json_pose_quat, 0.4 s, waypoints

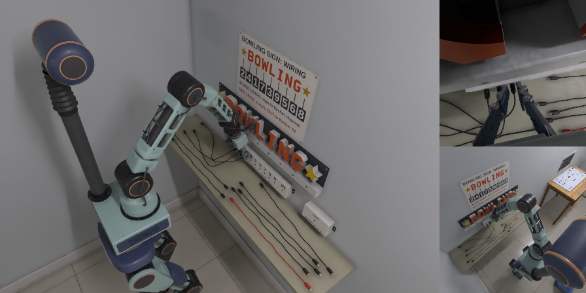R 578 75 104, 35 2 -93, 5 -100 0, 22. Base. Camera -145 -784 1205, 41 60 -68, 83 -56 1
{"arm": {"position": [0.578, 0.075, 0.104], "rotation": [0.006, -0.983, -0.026, -0.181], "gripper": 0.022}, "base": [0.000, 0.000, 0.000]}

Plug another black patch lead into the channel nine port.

{"arm": {"position": [0.561, 0.038, 0.137], "rotation": [0.007, -0.979, -0.022, -0.201]}}
